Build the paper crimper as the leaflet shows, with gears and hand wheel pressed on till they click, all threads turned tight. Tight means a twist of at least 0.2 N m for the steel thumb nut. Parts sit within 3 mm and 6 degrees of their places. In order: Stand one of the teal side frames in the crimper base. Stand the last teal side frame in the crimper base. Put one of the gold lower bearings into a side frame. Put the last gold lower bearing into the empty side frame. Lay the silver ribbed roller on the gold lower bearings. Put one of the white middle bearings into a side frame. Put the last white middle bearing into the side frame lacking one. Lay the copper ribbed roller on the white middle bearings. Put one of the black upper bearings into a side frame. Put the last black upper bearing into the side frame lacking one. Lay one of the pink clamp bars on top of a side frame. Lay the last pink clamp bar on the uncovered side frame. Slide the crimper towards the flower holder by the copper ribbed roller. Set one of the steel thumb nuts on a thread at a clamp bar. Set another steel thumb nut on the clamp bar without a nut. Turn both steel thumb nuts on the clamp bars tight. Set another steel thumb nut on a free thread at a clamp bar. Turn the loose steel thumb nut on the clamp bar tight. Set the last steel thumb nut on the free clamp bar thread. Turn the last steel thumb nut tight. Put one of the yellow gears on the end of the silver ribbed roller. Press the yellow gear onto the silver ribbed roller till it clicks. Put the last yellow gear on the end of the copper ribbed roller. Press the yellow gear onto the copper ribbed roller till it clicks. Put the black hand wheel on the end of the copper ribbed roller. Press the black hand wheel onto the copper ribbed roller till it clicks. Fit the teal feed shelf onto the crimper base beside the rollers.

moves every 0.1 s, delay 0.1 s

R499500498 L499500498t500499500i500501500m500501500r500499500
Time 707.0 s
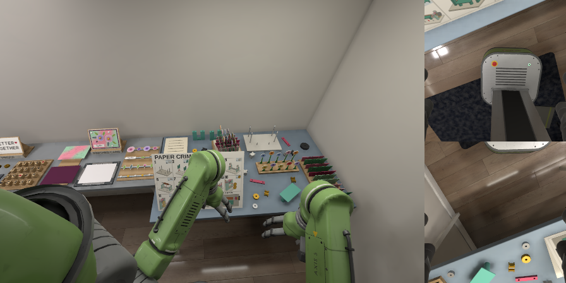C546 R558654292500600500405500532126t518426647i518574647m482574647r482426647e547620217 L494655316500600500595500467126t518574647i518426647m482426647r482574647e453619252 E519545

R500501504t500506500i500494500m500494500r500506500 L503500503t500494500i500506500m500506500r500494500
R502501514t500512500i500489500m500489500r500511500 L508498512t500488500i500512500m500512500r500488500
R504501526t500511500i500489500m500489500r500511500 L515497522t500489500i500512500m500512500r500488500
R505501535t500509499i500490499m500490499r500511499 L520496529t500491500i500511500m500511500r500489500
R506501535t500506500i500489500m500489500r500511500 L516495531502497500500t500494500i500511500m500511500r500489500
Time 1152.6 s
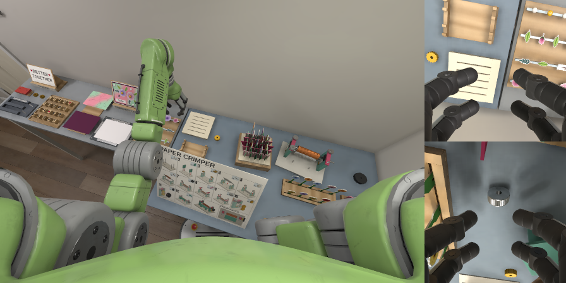C562 R619698262459590512489508401034t518475647i518525647m482525646r482475646e571622248 L458647365500600500401500515033t519525647i518475647m482476646r482525647e452605291 E500562

hold
hold
hold
R499498499
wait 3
R498503497505500499500
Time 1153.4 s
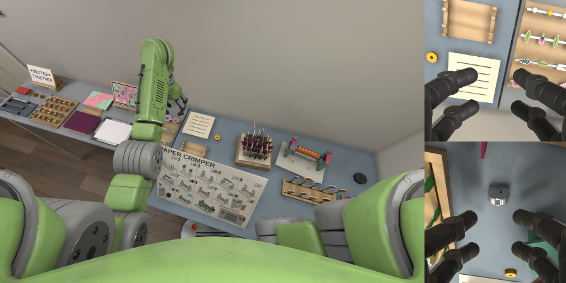C562 R619698262459590512489508401034t518475647i518525647m482525646r482475646e570622248 L458647365500600500401500515033t519525647i518475647m482476646r482525647e452605291 E500562

R497508494509500498500
R498514495508500498500
R500517498505500499500
R500516500
R500512500
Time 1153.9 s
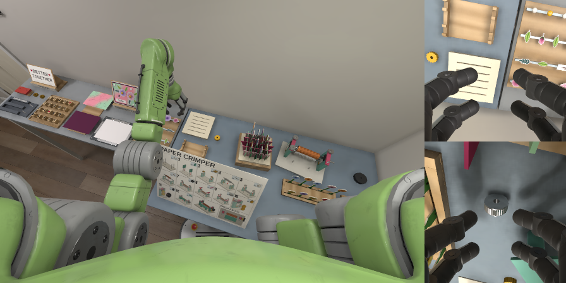C562 R619704261460589522489519402034t518475647i518525647m482525646r482475646e570626246 L458647365500600500401500515033t519525647i518475647m482476646r482525647e452605291 E500562

R500506500
hold
hold
hold
Ri500502501
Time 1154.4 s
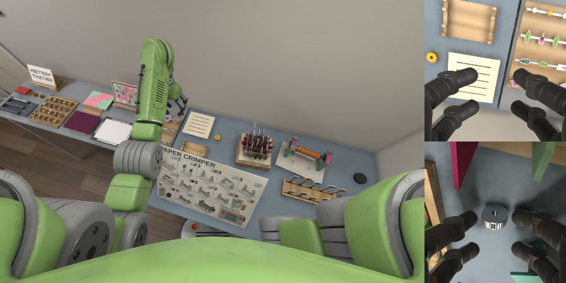C562 R619706262461589522489519402033t518475647i518524646m482525646r482475646e571626246 L458647365500600500401500515033t519525647i518475647m482476646r482525647e452605291 E500562

R499500499
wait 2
Rt500510500i500490501
Ri500492502
hold
R499500500t500506499
Rt501508498i500497500
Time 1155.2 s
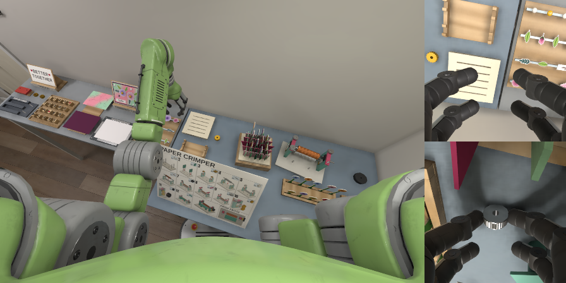C562 R619706261461590522489519402020t518482647i518519648m482525646r482475646e571626246 L458647365500600500401500515033t519525647i518475647m482476646r482525647e452605291 E500562

Rt501510497
Rt501511497
Rt500511496
L500499499
hold
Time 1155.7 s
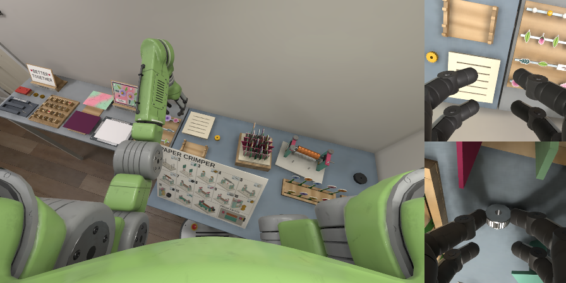C562 R619706262461590522489519402018t519486647i518521648m482525646r482475646e571626246 L458647365500600500401500515033t519525647i518475647m482476646r482525647e452605291 E500562

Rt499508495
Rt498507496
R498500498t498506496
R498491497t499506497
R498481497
